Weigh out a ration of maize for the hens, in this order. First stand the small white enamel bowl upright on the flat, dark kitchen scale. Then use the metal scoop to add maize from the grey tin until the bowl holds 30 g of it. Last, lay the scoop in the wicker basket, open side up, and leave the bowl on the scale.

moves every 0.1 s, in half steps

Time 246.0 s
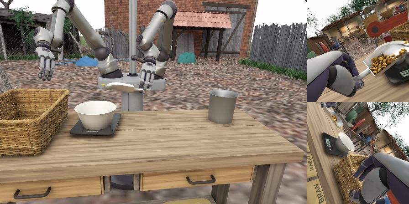C519 R372553497490593465563479425034t516526637i525577638m505577638r486577634 L484563491482593468486530594005t519454635i524434613m505430640r489464613

L492484416500498498500
L492486420500498498500
L490484423500498498500
L493484430500498498500
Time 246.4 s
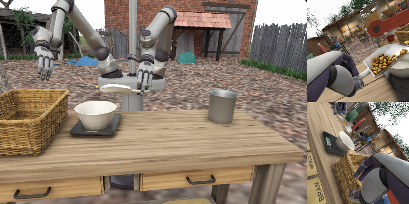C519 R371553497489593465563480425034t516527637i525577638m506577638r486577634 L482560473484593468485530594005t518454635i524434613m505430640r489464613

L493484434500500496500
L493482440499500490500
L492480452499500484500
L492476469500500478500
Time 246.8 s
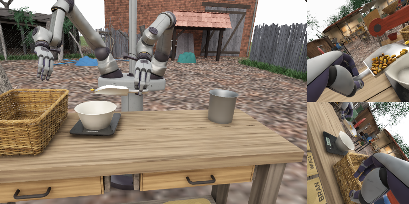C519 R371553497489593465563480425034t516527637i525577638m505577638r486577634 L481556461491594468487531594005t518454635i524434613m505430640r489464613

L492474479500500472500
L493474486500500468500
L493474490500500468500
L490478495498500468500
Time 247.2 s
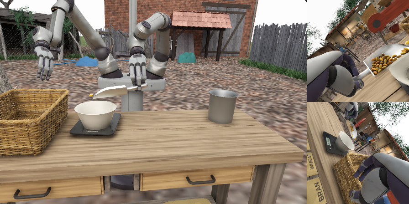C519 R371553497489593465563480425034t516527637i525577638m506577638r486577634 L480551457513594469494532595005t518454635i524434613m506430640r489464613

L490484497496500468500
L488488499494500470500
L488490501492500473500
L486492503492500473500
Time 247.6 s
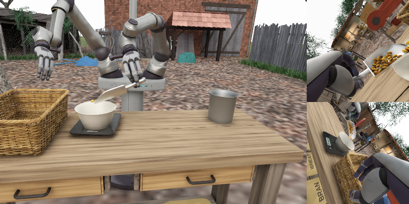C519 R371553497489593465563480425034t516526637i525577638m505577638r486577634 L479548457532588466501536593005t518454635i524434613m506430640r489464613

L484492505492500473500
L482492505492500475500
L482494505492500475500
L482494503492498477500
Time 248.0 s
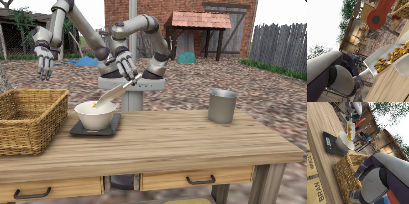C519 R371553497489593465563480425034t516526637i525577638m505577638r486577634 L476546457551576460510540591005t518454635i524434613m505430640r489464613

L480494506492500479500
L482494505492500479500
L482496505492500479500
L482498505494500478500
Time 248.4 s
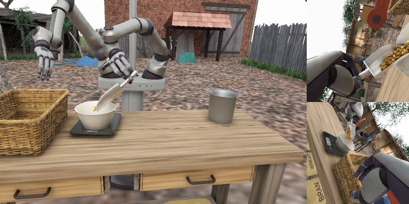C519 R371553497489593465563480425034t516527637i525577638m505577638r486577634 L473544458563564456517543589005t518454635i524434613m505430640r489464613

L486496505495500482500
L488496503495500488500
L492496501497500492500
L496498500
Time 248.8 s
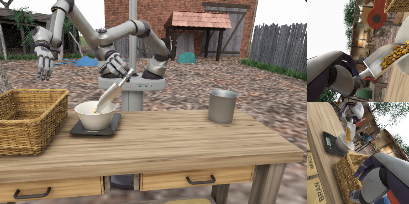C519 R371553497489593465563479425034t516526637i525577638m505577638r486577634 L471543459569557455521544587005t518454635i524434613m505430640r489464613

hold
hold
hold
hold
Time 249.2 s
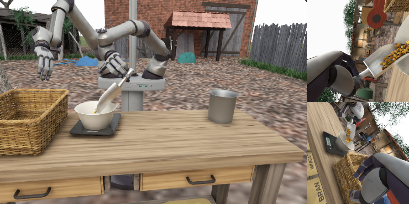C519 R371553497489593465563479425034t516527637i525577638m505577638r486577634 L470543459569556455522544587005t518454635i524434613m505430640r489463613

hold
hold
L498500500498500498500
L496498500498500496500
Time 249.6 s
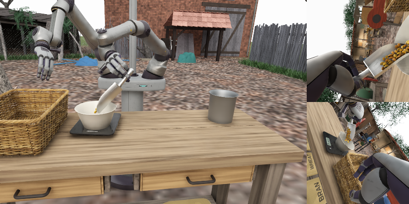C519 R371553497489593465563479425034t516526637i525577638m505577638r486577634 L470543459570555454522544587005t518454635i524434613m505430640r489463613

L492496503498500494500
L490494503497500490500
L486494505497500486500
L484494505495498484500
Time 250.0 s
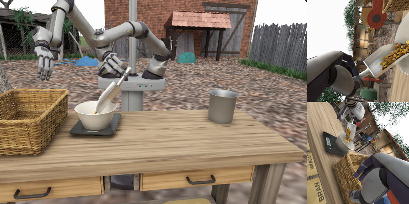C519 R371553497489593465563479425034t516527637i525577638m506577638r486577634 L468542460573549453525544586005t518454635i524434613m505430640r489463613

L482492505495500484500
L482492503495500484500
L484492503495500484500
L484494505495500482500
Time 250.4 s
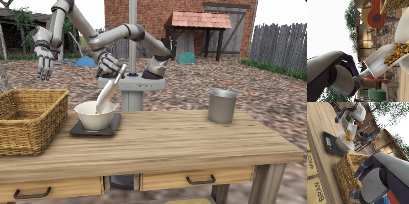C519 R371553497489593465563480425034t516527637i525577638m506577638r486577634 L465540460579538452530543585005t518454635i524435613m506430640r489463613

L484494505495500482500
L484494505495500484500
L486494503495500486500
L488496503495500488500
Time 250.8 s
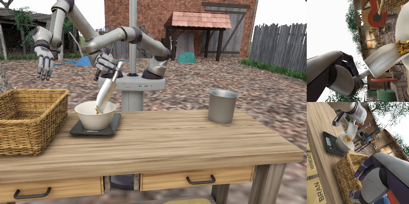C519 R371553497489593465563479425034t516527637i525577638m506577638r486577634 L462538462583526451536542583005t518454635i524435613m505430640r489463613

L492498503497500492500
L494500502498500496500
L498500500
hold
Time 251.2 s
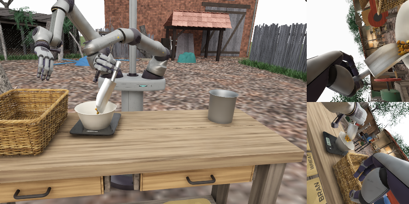C519 R371553497489593465563479425034t516527637i525577638m506577638r486577634 L461538462584522450538542582005t518454635i524435613m506430640r489463613

hold
hold
hold
L498498500500500498500
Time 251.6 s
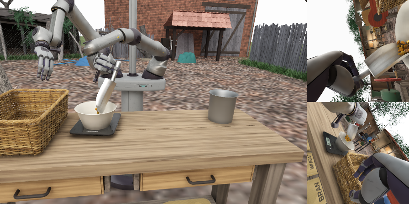C519 R371553497489593465563479425034t516526637i525577638m506577638r486577634 L461538462584522450537542582005t518454635i524435613m505430640r489463613

L496498500500500496500
L492498503497500492500
L490498503497500490500
L488498503497500488500
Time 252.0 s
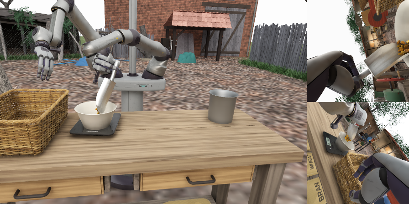C519 R371553497489593465563479425034t516526637i525577638m505577638r486577634 L459537462585517450540541582005t518454635i524435612m505430640r489463613

L486498505495500486500
L486498505495500486500
L488498503495500490500
L492500503497500492500
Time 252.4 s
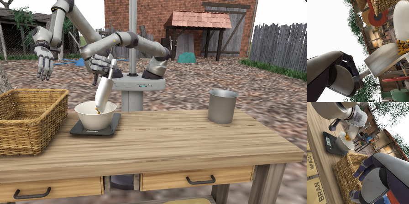C519 R371553497489593465563479425034t516527637i525577638m506577638r486577634 L457536463586508450543540581005t518454635i524435612m506430640r489463614

hold
L498498500
hold
L500500500
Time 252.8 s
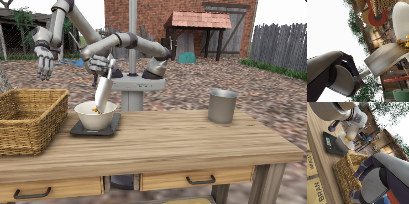C519 R371553497489593465563479425034t516527637i525577638m505577638r486577634 L456536463586506450544539581005t518454635i524435612m506430640r489463614

hold
hold
hold
hold
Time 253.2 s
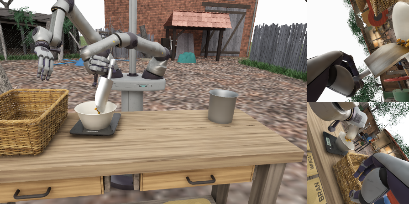C519 R371553497489593465563479425034t516526637i525577638m506577638r486577634 L456536463586506450544539581005t518454635i524435612m505430640r489463614

hold
hold
hold
hold
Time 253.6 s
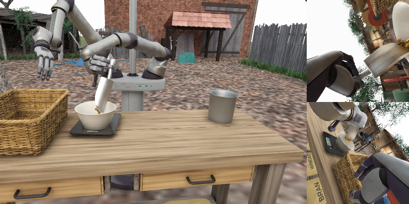C519 R371553497489593465563479425034t516526637i525577638m505577638r486577634 L456536463586506450544539581005t518454635i524435612m506430640r489463614

hold
hold
L498500500500500496500
L494500500498500494500
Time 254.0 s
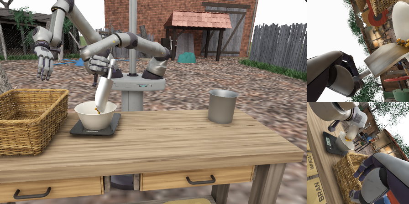C519 R371553497489593465563479425034t516527637i525577638m506577638r486577634 L456536463586505450545539581005t518454635i524435612m506430640r489463614

L490500503497500492500
L488500505497500488500
L484500505495500484500
L482502503495500484500
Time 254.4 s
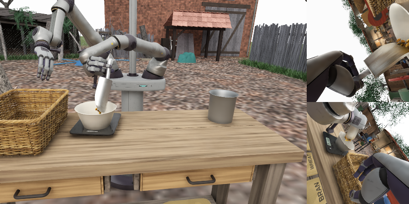C519 R371553497489593465563479425034t516526637i525577638m505577638r486577634 L454536464586498450547537580005t518454635i524435612m505430640r489463614

L482500505495500482500
L482500505495500482500
L484500505495500484500
L486502503495500486500
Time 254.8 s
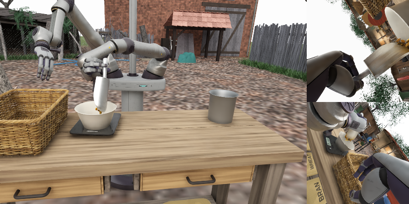C519 R371553497489593465563479425034t516527637i525577638m505577638r486577634 L450536465585484450552533578005t518454635i524435612m505430640r489463614

L490500503495500490500
L494500502498500494500
L498498500
hold
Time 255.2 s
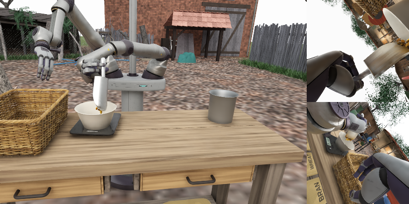C519 R371553497489593465563479425034t516526637i525577638m505577638r486577634 L448535466584478451554532578005t518454635i524435612m506430640r489463614

hold
hold
L498500500500500498500
L496500500500500496500
L492502503498500494500
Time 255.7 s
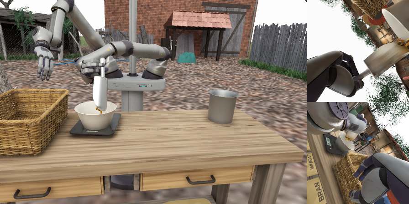C519 R371553497489593465563479425034t516527637i525577638m506577638r486577634 L447535466584476451555531578005t518454635i524435612m505430640r489463614

L490502503497500490500
L486502503495500486500
L484502505495500484500t503476487r500501499
L482504505495500484500r500502498
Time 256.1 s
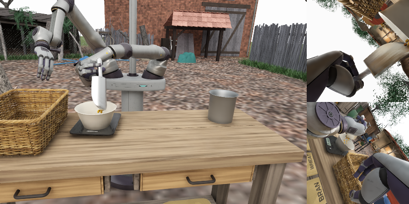C519 R371553497489593465563479425034t516527637i525577638m506577638r486577634 L445536466581468451557528577004t518454635i524435612m506430640r489463614

L484504505495500484500r500503497
L486504505495500486500t501475488
L488504503497500488500r500500501
L490502503497500492500t500475488
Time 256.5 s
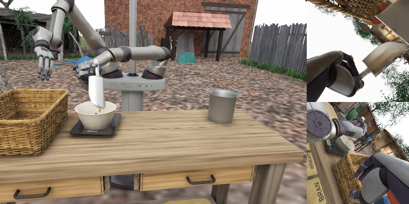C519 R371553497489593465563479425034t516527637i525577638m505577638r486577634 L441536467577458453560524576004t519453635i524435612m505431639r489465612

L494500502498500494500
hold
hold
hold
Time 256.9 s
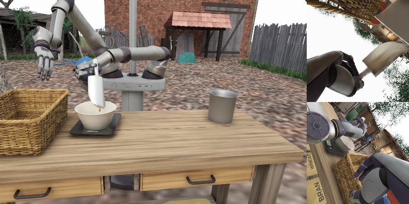C519 R371553497489593465563479425034t516527637i525577638m506577638r486577634 L440536468576456453561524576004t519453635i524435612m505431639r489465613

hold
hold
L508498497502500506500
L516496495505500516500
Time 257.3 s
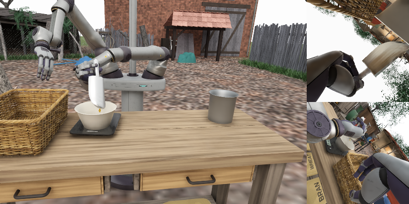C519 R371553497489593465563479425034t516527637i525577638m505577638r486577634 L441536467577458452560524576004t519453635i524435612m506431639r489465613

L527494490508500525500
L539492487511500535500
L551492484514500547500
L555496484514500553500
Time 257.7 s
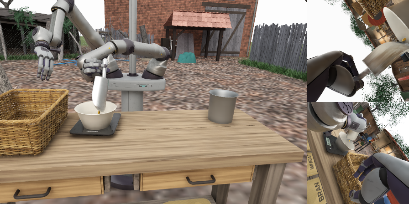C519 R371553497489593465563479425034t516526637i525577638m505577638r486577634 L450536465585483450553533578004t519453635i524435612m506431639r489465613

L557500484516500555500
L557504486516500557500
L557510486516500557500
L557516484516500557500
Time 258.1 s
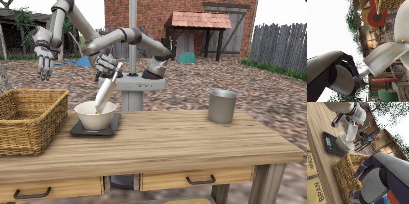C519 R371553497489593465563479425034t516527637i525577638m505577638r486577634 L463540461582531451534543584004t519453635i524435612m506431639r489465613

L555518484516500557500t502475488r500498501
L551520486518500557500r500497501
L549520488518500557500t501475488r500496501
L547516488516500555500r500496502
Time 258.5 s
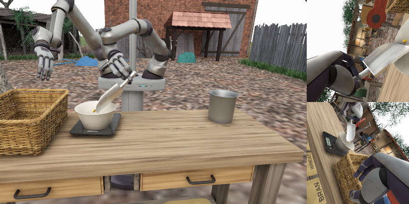C519 R371553497489593465563479425034t516526637i525577638m506577638r486577634 L474546458560568458515542589004t519453635i524435612m505431639r489463612

L545514491518500555500t500475487r500497503
L542510495518500553500r500498504
L550502500520498549500
L561498509521498543500
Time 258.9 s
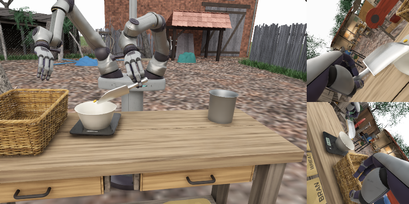C519 R371553497489593465563479425034t516527637i525577638m506577638r486577634 L483548458531590470500532595004t518453635i524435612m506430639r489463613

L576498522521498533500t503475487r500501500
L589502533522500524500r500502499
L594518543524500520500t502475487
L596534551521498518500t501475487
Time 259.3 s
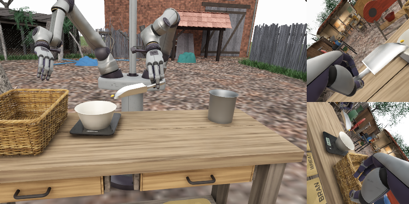C519 R371553497489593465563479425034t516526637i525577638m505577638r486577634 L499550465515597484495517598004t519453635i524435612m506431639r489465612

L588550553519498517500t500475487r500499502
L582564554515498517500t499475487r500497504
L566576549513496515500
L553580544511494511500
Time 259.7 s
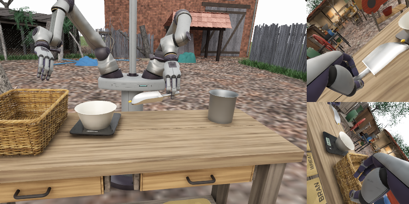C519 R371553497489593465563479425034t516526637i525577638m505577638r486577634 L516563477503600495491505599004t519453635i524435612m506431639r489465613

L537582535507496510500t502476487r500499500
L524580526505498508500r500498500
L511574515502498504500t501475487r500497501
L502560504r500495503
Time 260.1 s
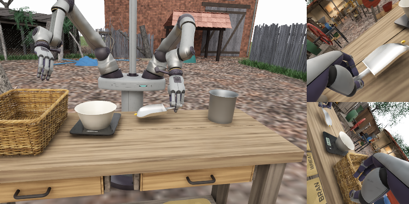C519 R371553497489593465563479425034t516526637i525577638m505577638r486577634 L522582483498600499489501599004t519453635i524435612m505431639r489464611

L500544500t500475487r500495505
L500530500r500495506
L500516500
L500510500
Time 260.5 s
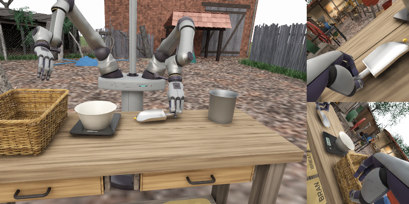C519 R371553497489593465563479425034t516527637i525577638m506577638r486577634 L522588483498600499488501599004t518453635i524435612m505430640r489463614

hold
hold
hold
hold
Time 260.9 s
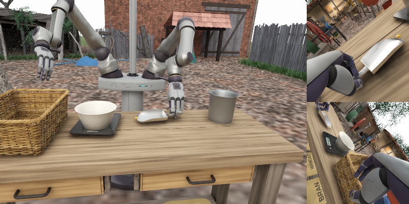C519 R371553497489593465563479425034t516527637i525577638m505577638r486577634 L522589483498600499488501599000t519448633i524438611m506428640r489462614

Lt502479489r500502498
Lt501483491i500498503m500518492r500504497
Li500497503r500505496
Lt499484491
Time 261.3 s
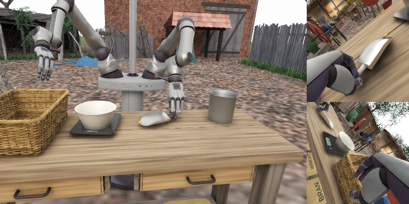C519 R371553497489593465563479425034t516527637i525577638m506577638r486577634 L522589483498600499488501599000t521446632i524438611m506428640r489466611

Lt497485492m500517493r500500501
Lt496485492r500496505
hold
hold
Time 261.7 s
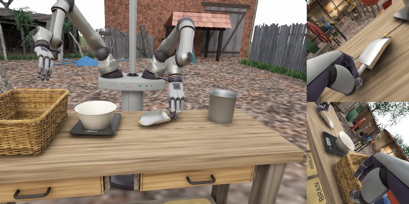C519 R371553497489593465563479425034t516526637i525577638m505577638r486577634 L522589483498600499488501599000t520446632i524438611m506428640r489466612

Lt499486492r500496502
Lr500494503
Lt498485492r499492505
L500500500500500502500t497485492r499492506
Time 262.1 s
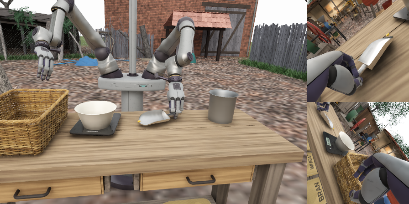C519 R371553497489593465563479425034t516526637i525577638m506577638r486577634 L522589483498600499488501599000t520446632i524438611m506427641r489463612

Lr499493507
Lr500495506
hold
hold
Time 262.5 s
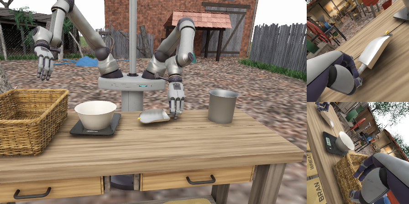C519 R371553497489593465563479425034t516526637i525577638m506577638r486577634 L522589483498600499488500599000t520445632i524438611m506426641r489461614

hold
hold
hold
hold
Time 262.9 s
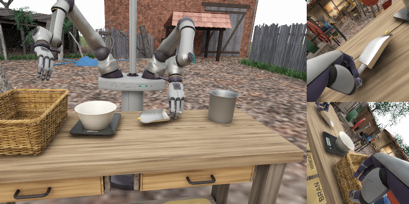C519 R371553497489593465563479425034t516527637i525577638m505577638r486577634 L522589483498600499488500599000t520445632i524438611m505426641r489461614

hold
hold
hold
hold
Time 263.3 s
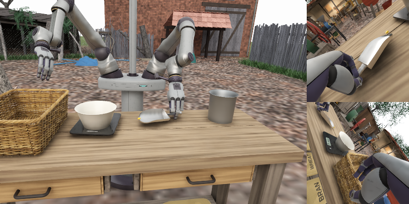C519 R371553497489593465563479425034t516527637i525577638m506577638r486577634 L522589483498600499488500599000t520445632i524438611m505426641r489461614

hold
hold
hold
hold
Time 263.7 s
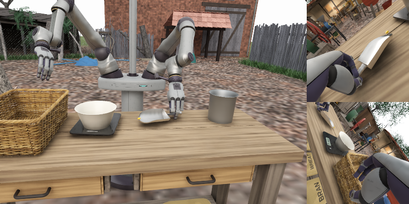C519 R371553497489593465563479425034t516526637i525577638m506577638r486577634 L522589483498600499488500599000t520445632i524438611m505426641r489461614

hold
hold
hold
hold
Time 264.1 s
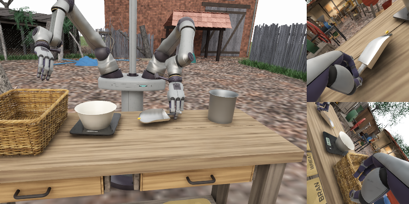C519 R371553497489593465563479425034t516527637i525577638m506577638r486577634 L522589483498600499488500599000t520445632i524438611m505426641r489461614

hold
hold
hold
hold
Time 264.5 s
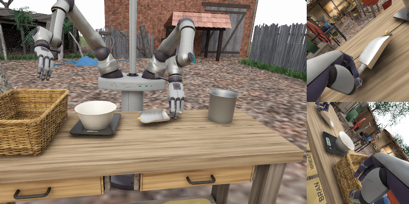C519 R371553497489593465563479425034t516526637i525577638m506577638r486577634 L522589483498600499488500599000t520445632i524438611m505426641r489461614

hold
hold
hold
hold
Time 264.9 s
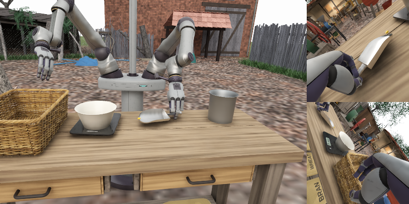C519 R371553497489593465563479425034t516526637i525577638m506577638r486577634 L522589483498600499488500599000t520445632i524438611m506426641r489461614

hold
hold
hold
hold
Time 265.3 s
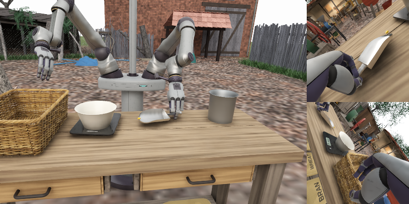C519 R371553497489593465563479425034t516527637i525577638m505577638r486577634 L522589483498600499488500599000t520445632i524438611m506426641r489461614

hold
hold
hold
hold
